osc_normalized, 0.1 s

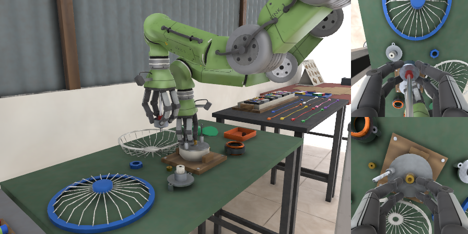R 432 14 839, -6 -3 -100, -40 92 0, 27, tips 18 -21 147, 18 22 147, -18 21 147, -18 -21 147. L 408 176 950, 0 0 -100, 100 -1 0, 22, tips 19 18 146, 18 -19 146, -18 -20 146, -18 19 146. Base. Camera -145 733 1143, 65 -73 -23, -75 -66 -1

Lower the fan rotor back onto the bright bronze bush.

[0.000, 0.000, 0.056, 0.000, 0.000, 0.000, 0.58, 0.000, 0.000, 0.000, 0.000, 0.000, 0.000, 0.000, 0.000, 0.000, 0.000, 0.000, 0.000, 0.000, 0.000, 0.000, 0.000, 0.000, 0.000, 0.89, 0.000, 0.000, 0.000, 0.000, 0.000, 0.000, 0.000, 0.000, 0.000, 0.000, 0.000, 0.000, 0.000, 0.000, 0.000]
